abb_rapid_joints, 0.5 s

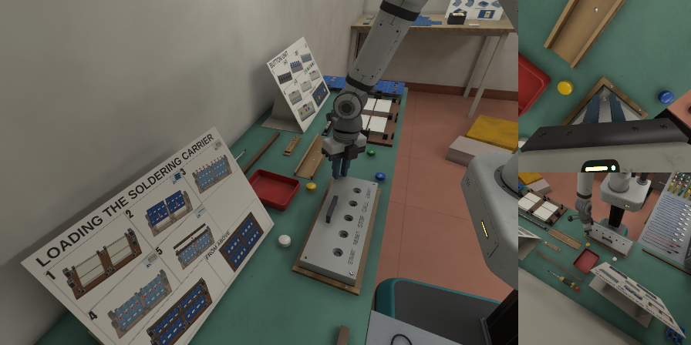R joints 9 36 126 0 18 41, 473 -69 850, 1 0 -100, -77 -63 0, 18. Torso joints 539. Base. Camera 451 613 1370, 30 -73 -61, -94 -33 -6
MoveAbsJ [9.5,35.5,125.8,-0.2,18.3,41.4], vmax, fine, tool0;
g_MoveTo 17.7;
Set_torso [538.6];
Set_base [0.0,0.0,0.0];

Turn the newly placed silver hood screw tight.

MoveAbsJ [9.7,35.4,126.0,0.4,18.2,-22.3], vmax, fine, tool0;
